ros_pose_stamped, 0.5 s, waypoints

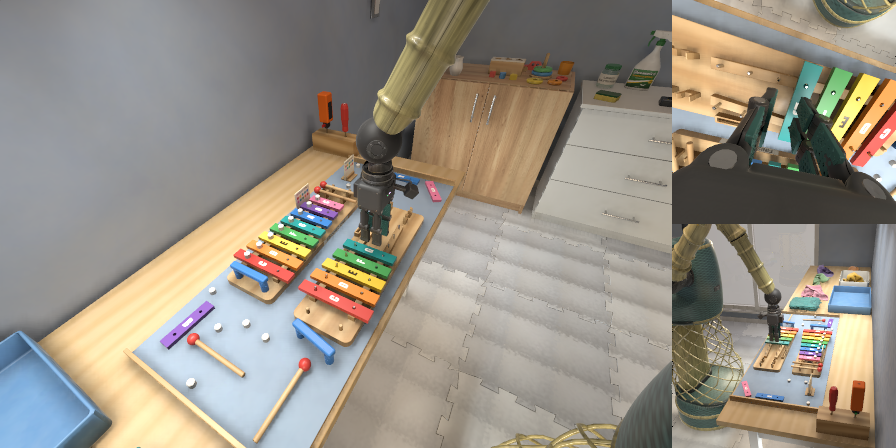R 654 -178 96, 0 0 -100, -12 99 0, 28. Base. Camera 371 293 581, 50 -58 -64, -78 -62 -5
pose: {position: {x: 0.6535, y: -0.1782, z: 0.0961}, orientation: {x: 0.062, y: -0.998, z: 0.001, w: 0.001}}
gripper: {position: 0.0284}
base: {forward: 0.0000, left: 0.0000, turn_left: 0.000}

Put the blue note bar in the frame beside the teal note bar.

pose: {position: {x: 0.7210, y: -0.3690, z: 0.0969}, orientation: {x: 0.063, y: -0.998, z: 0.000, w: 0.002}}
gripper: {position: 0.0364}
